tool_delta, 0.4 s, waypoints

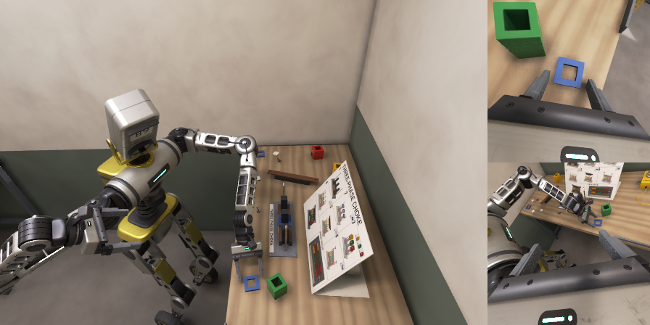R -362 593 478, 66 58 48, 51 12 -85, 110. L -53 966 534, 8 78 -62, -99 0 -13, 70. Base. Camera 988, -5 63 78, 100 8 0

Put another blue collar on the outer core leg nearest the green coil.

R500500500500500500500 L497500504500500500460
